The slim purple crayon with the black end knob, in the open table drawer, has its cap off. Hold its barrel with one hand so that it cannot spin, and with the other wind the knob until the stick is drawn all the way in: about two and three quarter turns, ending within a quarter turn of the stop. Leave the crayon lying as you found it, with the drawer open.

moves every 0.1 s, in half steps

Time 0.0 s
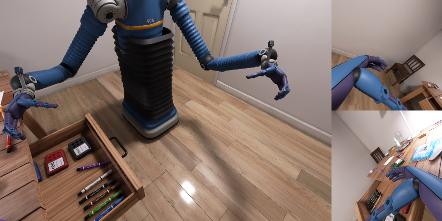C544 R384598345590516459457510410116t515473639i523611642m506611642r489611637e324633501 L600591389423515438436489576116t515527639i523389642m506389642r489389637e579639538

R500496502 L500496502
Ri499500500m500498500 L500496502
Ri497500500m499475498r500488501
Ri495500500m499442479r499450491
Ri493500500m500432453r500427464
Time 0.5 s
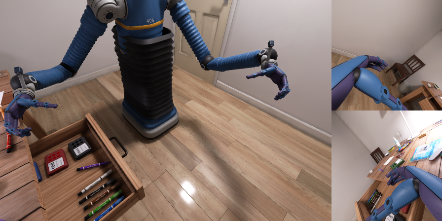C544 R384598345590516459457510410101t515473639i519611642m505567631r489578635e324633500 L600591389423515438436489576116t515527639i523389642m506389642r489389637e579638538

R502496502m501452449r502437437
Rm502480461r502470444
hold
Rm500499492r501500491
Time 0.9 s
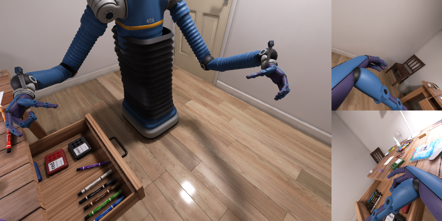C544 R384599345590516459457510410085t515473639i515611642m507534583r491532572e324633500 L600591389423515438436489576116t515527639i523389642m506389642r489389637e579638538

Rt500501500m500500497
R496494499499500506500t500504502i500496500r500500499
R493492493499500516500t500507503i500493500
R490488480500500533500t500510502i500490500
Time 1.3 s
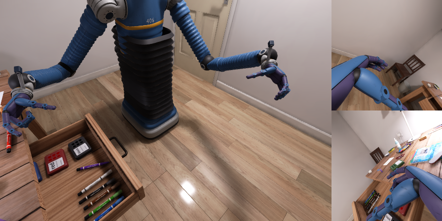C544 R383598344588523459457507410076t515478641i515605642m507534581r491532571e323631499 L600591389423515438436489576116t515527639i523389642m506389642r489389637e579638538

R486484467499500551500t500510501i500490500
R494480456497498562500t500508503i500489500
R507480450494496568500t500510500i500489500
R528482446492492568500t500510500i500489500
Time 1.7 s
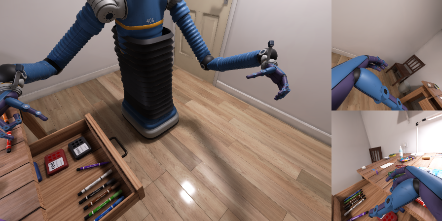C544 R382598334571558460461484409057t515491643i515591642m507534581r491532571e312619485 L600591388423515438436489576116t515527639i523389642m506389642r489389637e579638538

R551488446490488567500t500505498i500489500
R579500449486482565500t500503499i500489500e471422391
R602512456484476562500t500505501i500489500
R618524467484472556500t500507499i500489500
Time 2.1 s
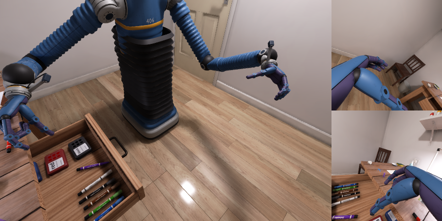C544 R399601323544581461487463408046t515495643i515578642m507534581r491532571e306603463 L600591388423515438436489576116t515527639i523389642m506389642r489389637e579639538

R624534480483470548500t500508499i500489500
R617542493487472536500t500506500i500489500e512450411
R605544503491476527500t500508501i500489500e514456423
R580532507493480517500t500510501i500495500
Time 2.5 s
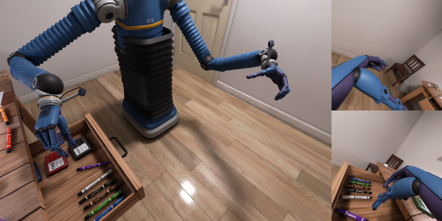C544 R421611321530587461515455412030t516504643i515564642m507535581r491532571e308592444 L600591388423515438436489576116t515527639i523389642m506389642r489389637e579638538

R550520507496486509500t499511501i500495500
R525508507497494504500t499512501i500497500
R511502504t499512501
R506498503500498500500t499508500
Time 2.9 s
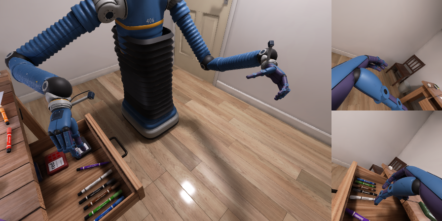C544 R426613322529587460520454413018t516516645i515561642m506536580r491532571e309590439 L600591389423515438436489576116t515527639i523389642m506389642r489389637e579638538

R502496502t499503500i500495498m500498498r500500498
Rt499500500i500499500m500498500r501500500
Rt499503500
Rt499505500r500500501
hold
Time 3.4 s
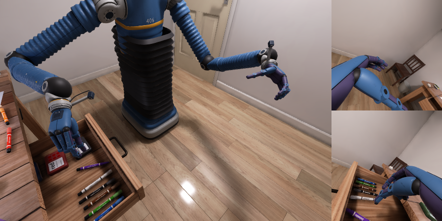C544 R426613322529587461521454413016t516516645i515559642m506536580r492532571e309590439 L600591389423515438436489576116t515527639i523389642m506389642r489389637e579638538

Rt499505500
R499494504t498505500
R499492504t498503500i500497499m500499499r500500499
R499492504t498500500i499500500m500499500r500499500
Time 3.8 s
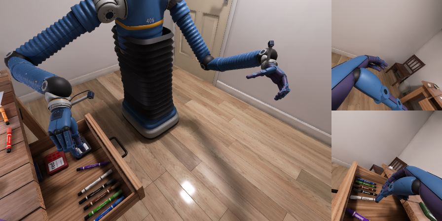C544 R426613322529587461521454413012t516520645i515559642m506536580r491532570e309590439 L600591388423515438436489576116t515527639i523389642m506389642r489389637e579638538

Rt499503500i500501500r500499500
Ri500498499r500500499
Rt499504500i501496499m500499497r500501497
Ri500496499m500499496r500500496
R502498502505500505500t499503500m500500496r500500496
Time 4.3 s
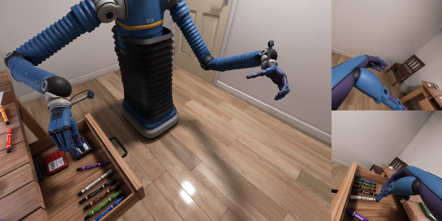C544 R426613322529588461521455413009t516522645i516556641m506536578r491531567e309590439 L600591389423515438436489576116t515527639i523389642m506389642r489389637e579638538

R504504503514500511500t498501500i499503501m500498502r500500503
R506512503523500517500
R508522503532500522500e510400423
R510528502538500525500e519376408
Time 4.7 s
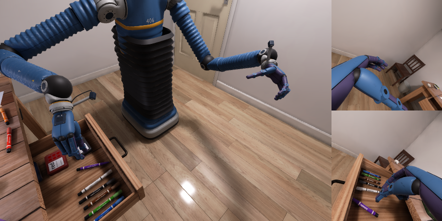C544 R427618323517596479525475407010t516522645i515559642m506535579r491532571e309577429 L600591388423515438436489576116t515527639i523389642m506389642r489389637e579638538

R512534502540502528500i500501500e532368402
R509548504536502525500e544368406
R508560501531500522500e553362410
R502568502522500514500t499501499m500499502
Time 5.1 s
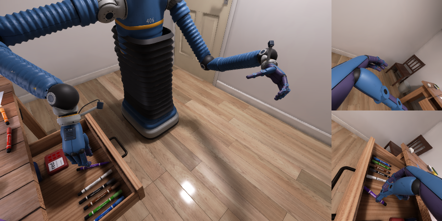C544 R428630324500600503527503404011t516522645i515560642m506535579r491532571e317550411 L600591388423515438436489576116t515527639i523389642m506389642r489389637e579638538

R500560502
R499544504
R500528502
R500516502m500500501
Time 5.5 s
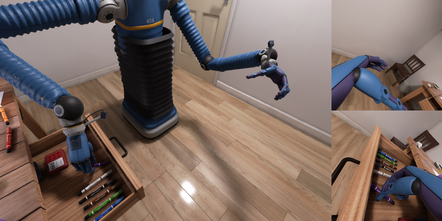C544 R428640324499600505526505404009t516523644i515560642m506535581r491532571e323539404 L600591389423515438436489576116t515527639i523389642m506389642r489389637e579639538

R500510502
R499508504
R499506506500500502500
R497506506
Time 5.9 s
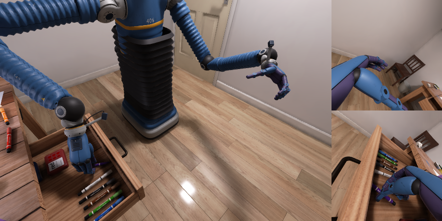C544 R428641324498600504526504404009t516523644i515559641m506535581r491532571e324537403 L600591389423515438436489576116t515527639i523389642m506389642r489389637e579638538

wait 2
Rt498499499
Ri500502502
Rt499502499i500500501 L500496500498500498500t500498501i500503500m500502500r500502500
Rt499505499i500497501 L499496496498498491500t500495502i500506500m500506500r500506500
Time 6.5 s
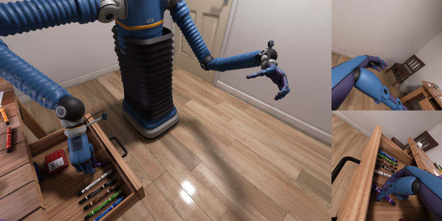C544 R428641324499600504526504404008t516524644i515559641m506535581r491532571e324537403 L600591388423516438436490576116t515527639i523390642m506389642r489389637e579638538

Rt499505499 L496494487493496482500t500492502i500509500m500509500r500509500
Rt499505500m501499500 L494494477490492468500t500490502i500510500m500511500r500511500
Rt499505499i500496500 L493492470486490457500t500490502i500511500m500511500r500511500
Rt499505499 L490490468485490450500t500492502i500511500m500511500r500511500
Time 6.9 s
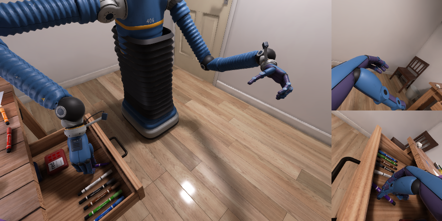C544 R428641324499600504526504404002t516529644i515558642m507535581r491532571e324537403 L600591383431527433433509573099t515515642i523402642m506402642r490401637e579638536

L488490467483490448500t500490500i500511500m500511500r500511500
Rt499505499i500496500 L488486467483490448500i500510500m500511500r500511500
Rt498501500i500501500 L487484471483490448500i500511500m500511500r500511500
Rt499506500i501495499m500499498r500500499 L485482473483490448500t500495500i500511500m500511500r500511500
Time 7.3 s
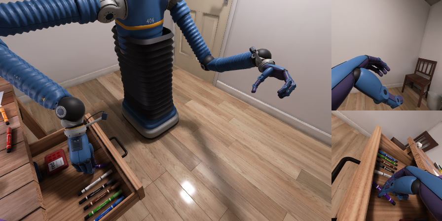C544 R428641324499600504526504404000t517533644i515557642m507535581r491532571e324537403 L598590376449542425438542566077t515507644i523416642m506416642r490415637e578637534

Rt499510500i501491497m500500496r500500496 L484482475483490448500t500493499i500511500m500511500r500511500
Rt499514499i501488496 L482478476483492448500t500491499i500511500m500511500r500511500
Rm500500496r500500496 L480474478483492450500t500493501i500511500m500511500r500511500
Rm500500496r500501496 L477474480483492450500t500492501i500511500m500511500r500511500
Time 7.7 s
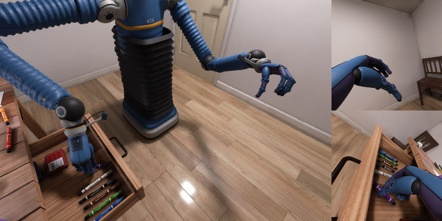C544 R428641324499600504526505404000t516535644i515555641m507536579r491532567e324537403 L596587370471547417455570555055t515499643i523430642m506430642r490429637e579636532

L473474483483492448500t500490501i500511500m500511500r500511500
Rm500500496r500501497 L472472485481492448500t500489501i500505500m500505500r500505500
Rr500501497 L468470486481494450500t500489501i500505500m500504500r500504500
L466468488481494450500t500489500i500502500m500502500
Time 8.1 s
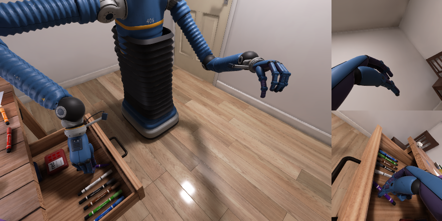C544 R428641324498600504527505404000t516535644i515555641m506536577r491533562e324537402 L591581365494543410483589543033t515487644i523439642m506439642r490439638e580634531

R497502506m500500496r500501497 L463466491481494450500t500493500i500501500m500501500
R497492506 L459466492481494450500t500496500i500503499m500502499
R497474506r500501497 L456466494479494449500i500501500m500501500
R499444504 L452466497477494449500t499497500i500500501
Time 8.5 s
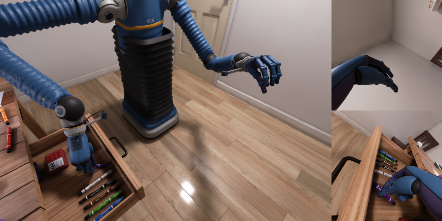C544 R428639324498600505526505404000t516535644i515555641m506536577r491534559e323539404 L583574363512528405516594530022t515479644i523443642m506442642r490440637e582633530

R499416504m500500496r500502498 L449466501477494451500t500495501i500501500m500501500
R501392506500498500500 L446466504477494451500t500499500i500499500m500499500
R506382513504494503500e487526516 L442468506477494451500t500499500
R517384538511482508500e500490498 L439470509475496451500m500499500
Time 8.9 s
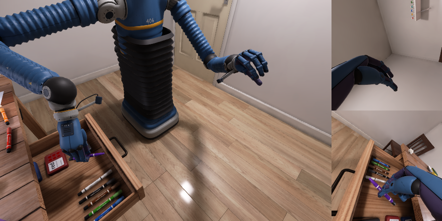C544 R428619325498600505528506404000t516535644i515555641m506536576r491536557e318551410 L573566363523505403549586516021t515477645i523441642m506441642r490440637e582632529

R529400562517468515500 L437472511474496453500
R539428587523454518500 L434474514474496453500
R544448602527444519500 L428474517472496452500
R545458608531440520500 L425478521470496454500
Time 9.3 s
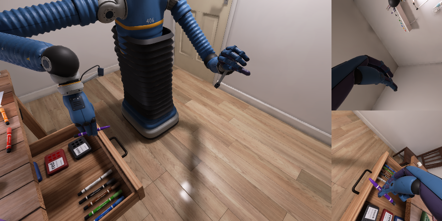C544 R435604342483597517554523419000t516535644i515555641m506536575r491536557e320543407 L558560365524478405576565504020t515476645i523441642m506441642r490440637e583631528

R543460610531440518500 L423480522470498456500
R541460609530440516500e541418465 L420484526470498456500
R537462610530440514500 L419486530468500455500
R535462608533440510500 L416490535466500455500
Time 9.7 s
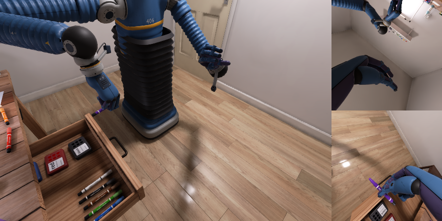C544 R442596365462589523577545455000t516535644i515555641m506536575r491536557e327527401 L541556371514451414592538494020t515476645i523441642m506441642r490440637e582631527

R533460608533440508500 L416492537465500457500e504490491
R529462607533440506500 L413498541465502457500e504490491
R525462604534440504500 L414502545463504459500e502492490
R522462602534442502500 L414508549463504461500
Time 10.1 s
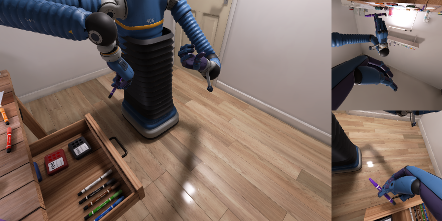C544 R447588386447582522584554503000t516535644i515555641m506536575r491536557e337512395 L522555380495429430599505488020t515476645i523441642m506441642r490440637e582630526

R520460601536442501500 L415512551462506462500
R518460601539442499500e556460474 L419518552462508462500
R516460599539444499500e558470472 L423522555462508464500
R513460594539446497500e560470474 L424526557463508467500
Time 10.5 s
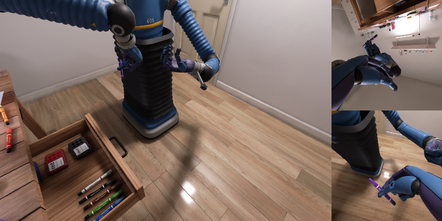C544 R450579407439577518573546550000t516535644i515555641m506536575r491536557e348503390 L503558392472417452596475486020t515476645i523441642m506441642r490440637e582630526

R509458593542446495500e559472476 L428528560463510469500
R508456591544448494500 L432532561463512471500
R506458587544450494500t500512498i501490497m501500496 L435538563462514473500
R504460576542456495500 L439542564462514473500
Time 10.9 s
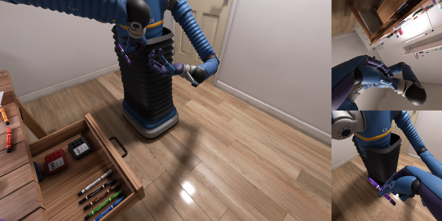C544 R452571425436575515547524585000t516535644i515555641m506536575r491536557e359498386 L487566406451416478587452489020t515476645i523441642m506441642r490440637e582630525

R502466564535466496500 L443544565462516473500e503490492
R500476543527478497500t500513499i502488496m500500496 L447548565462518475500e506488491
R501486527516488499500 L453548565464518477500
R499494514508494499500 L460546560467516480500
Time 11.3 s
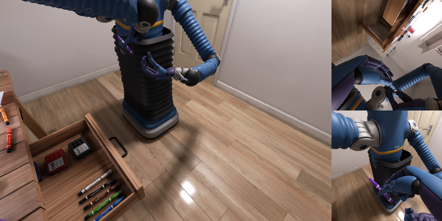C544 R452566434435574517531505595000t517536644i515555642m506537574r491536557e366496384 L475577421436424507576436495020t515476645i523441642m506441642r490440637e582629524

L470538551473514483500
L481524537482510488500
R502496502 L488514522489508494500
L494506511494504497500
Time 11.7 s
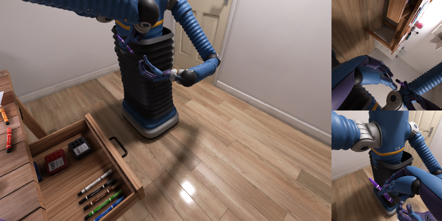C544 R452565435435574517530504595000t517536644i515555642m506536573r491536557e367496384 L470584430431431523570429499020t515476645i523441642m506441642r490440637e583628524

hold
L499496504498500498500
hold
L502496502
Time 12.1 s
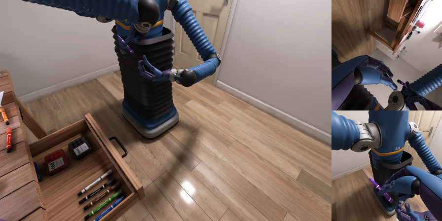C544 R452565435435574518530504595000t517536644i515555642m506536573r491536557e367496384 L470585430430433524569428499020t515476645i523441642m506441642r490440637e583628524

hold
hold
hold
L499496504
R501498504 L499494504
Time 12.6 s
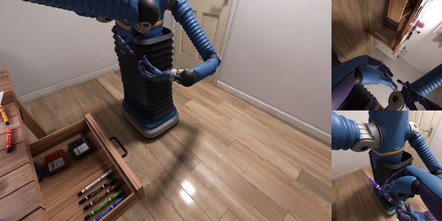C544 R452565435435574518530504595000t517536644i515555642m506536573r491536557e367496383 L470585430430433524569428499020t515476645i523441642m506441642r490440637e583628524

L499494504
L501494504
hold
hold
L498496502
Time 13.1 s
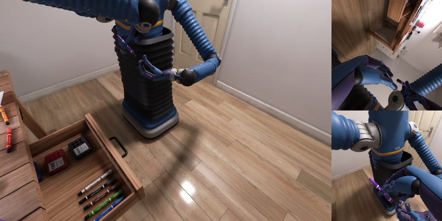C544 R452566435435574518530504595000t517536644i515555642m506536573r491536557e367496383 L470584430430433524569428499020t515476645i523441642m506441642r490440637e583628524

L490492500497504504500
L482488499497506506500
L476484500495506505500
L475480504495506505500
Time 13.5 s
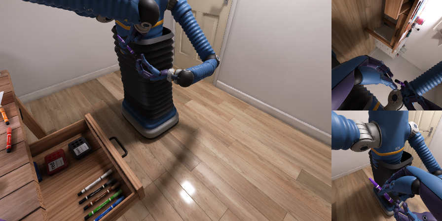C544 R452566435435574518530504595000t517536644i515555642m506536573r491536557e367496383 L467582430433431527571430499020t515476645i523441642m506441642r490440637e580629521

L474478507
L478478508498502502500
L484482507
L491486506
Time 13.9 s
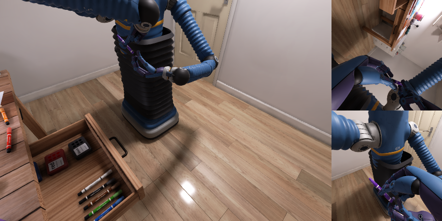C544 R452566435435574517530504595000t517536644i515555642m506536573r491536557e367496383 L463579431435431530572431498020t515476645i523441642m506441642r490440637e577629518

L495492505
L497494506
hold
hold
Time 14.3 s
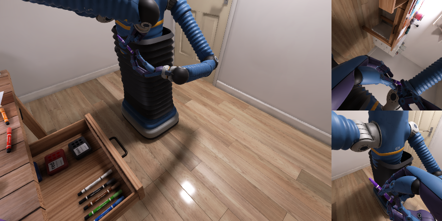C544 R452566435435574518530504595000t517536644i515555642m506536573r491536557e367496383 L462578432435431530572431498020t515476645i523441642m506441642r490440637e577629518

hold
Lt500497500i500504500m500503500r500504500
Lt500496500i500505500m500505500r500505500
Li500505500r500505500
Lt500496499i500506500m500505500r500505500
Li500506500m500505500r500505500
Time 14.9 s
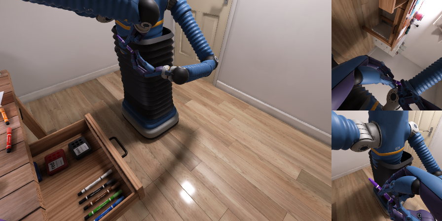C544 R452566435435574518530504595000t517536644i515555642m506536573r491536557e367496383 L462578432435431530572431498011t515472644i523446643m506446642r490446638e577629518

Lt500501500i500501500m500505500r500505500
Lm500505500r500505500
Lm500505500r500505500
Lt500496500i499504499m500499500r500504500
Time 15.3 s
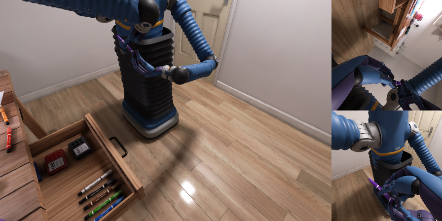C544 R452566435435574518530504595000t517536644i515555642m506536573r491536557e367496383 L462578432435431530572431498009t515474644i523447643m506452642r490453638e577629518

Lt500494500i499505499m500499499
L500496502516516493500
L500496500544546480500m500501499e516438434
L498496498564570471500t501497500
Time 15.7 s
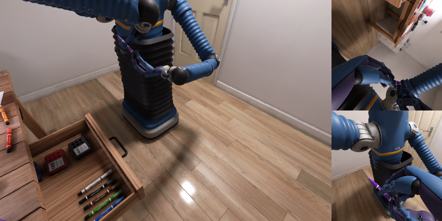C544 R452566435435574517530504595000t517536644i515555642m506536573r491536557e367496383 L462578432435430530566428478007t514471644i523449643m506451642r490455638e579623512

L498496498571578468500
Rm500500496 L496498499571578466500e477422404
L498498502571578466500
L497496504571578466500
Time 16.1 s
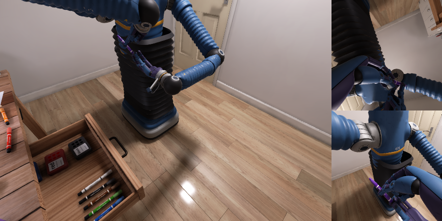C544 R452566435435574517530504595000t517536644i515555642m506536572r491536557e367495383 L461578431434430529520447418007t514472644i523449643m506451642r490455638e576607494

Rm501500496 L497498504571578468500e452454430
L498498502571578468500
L498498502573580469500
L497500504569576470500e454504473
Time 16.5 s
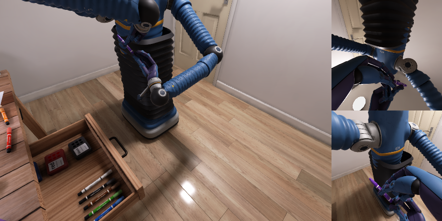C544 R452566435435574518530504595000t517536644i515555642m507536571r491536557e367495383 L461578431434431529461498408006t514472644i523449643m506451641r490455638e568599482

L497500506562568473500e462530495
L497500506559562476500e466556516
L499498506562564475500e466586541
L499498506566568472500e467608567
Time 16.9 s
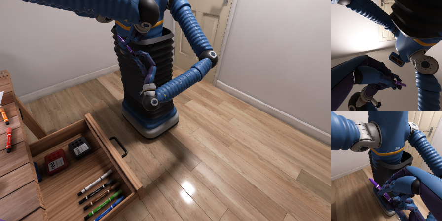C544 R452566435435574518530504595000t517536644i515555642m507536571r491536557e367496383 L461579431434431530429543444006t514472644i523449643m506451641r490455638e562609485

L499500506571574468500e480604578
L501498506573576469500
L503498507575576469500
L503498507575576467500
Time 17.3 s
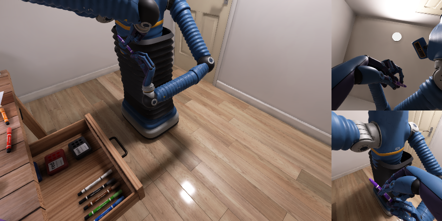C544 R452566435435574518530504595000t517536644i515555642m507536571r491536557e367496383 L461579432435431531432571515006t514472644i523449643m506451641r490455638e566619497

L501500506575576467500
L501498506573576467500e591430513
L503496507574576465500
L503496507572576464500
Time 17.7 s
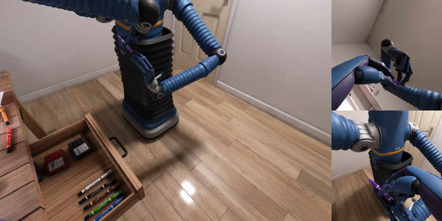C544 R452566435435574518530504595000t517536644i515555642m507536571r491536557e367496383 L461579432435430531476557579006t514472644i523449643m506451641r490455638e584606500

L503496505572576464500e584362487
L501494504572576464500t502497500i499503498m500500501
L502494502568572464500e559362487
L502496502563568467500e544402502
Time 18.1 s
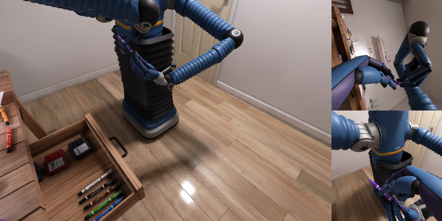C544 R452566435435574518530504595000t517536644i515555642m507536571r491536557e367496383 L461578432436430531535509593007t515471644i523449642m506451642r490455638e599577497

L504496503558562470500e533414500
L502492502556558472500e511374472
L502494502552556473500e487338447
L500494500536542480500
